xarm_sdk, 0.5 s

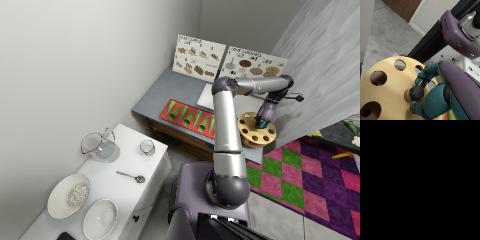R 431 -254 148, 0 -1 -100, -96 29 0, 36, tips 14 21 124, 24 71 125, 7 73 125, -10 41 57, -22 41 52. Base. Head 8 58. Camera 11 163 759, 52 7 -85, 14 -99 0
arm.set_servo_cartesian([431.3, -254.5, 147.6, -179.9, -0.3, -107.0])
arm.set_gripper_position(318)
arm.move_thumb(14.2, 21.0, 124.1)
arm.move_index(24.5, 71.2, 125.2)
arm.move_middle(6.6, 72.6, 125.4)
arm.move_ring(-9.8, 40.5, 57.2)
arm.move_little(-22.0, 41.0, 52.2)
base.move(0.0, 0.0, 0.0)
head.move(8.1, 58.0)

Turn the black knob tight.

arm.set_servo_cartesian([432.0, -254.7, 148.1, -179.9, -0.2, -71.9])
arm.set_gripper_position(327)
arm.move_thumb(14.5, 21.3, 124.0)
arm.move_index(23.5, 73.1, 125.2)
arm.move_middle(6.7, 72.7, 125.2)
arm.move_ring(-9.7, 40.1, 64.0)
arm.move_little(-20.9, 38.9, 59.2)
base.move(-0.1, -0.1, 0.0)
